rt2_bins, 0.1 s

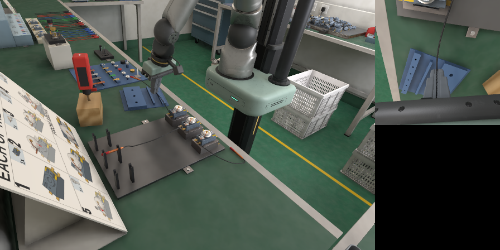R 405 -42 87, 6 -24 -97, 97 23 0, 0. Base. Camera 772 632 503, -50 -63 -60, -82 57 8

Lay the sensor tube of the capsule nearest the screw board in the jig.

0 129 129 131 123 126 139 255 128 128 128
